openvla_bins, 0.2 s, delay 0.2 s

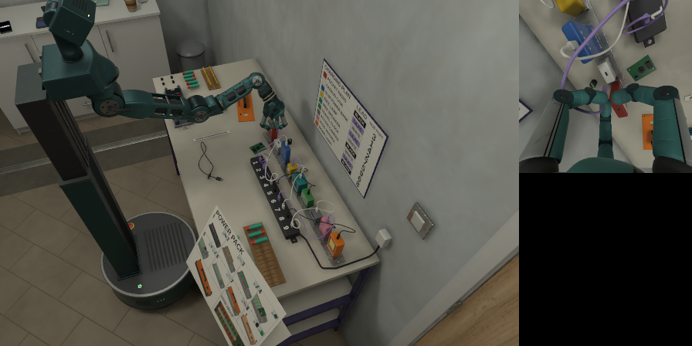R 76 -202 1656, 14 62 77, -79 -40 47, 6, tips 0 -5 140, 16 9 132, -8 5 142. Base. Camera 1298, 1 -64 -77

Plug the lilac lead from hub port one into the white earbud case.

130 131 130 126 118 123 17 128 128 128 128 128 128 128 128 128 128 128 128
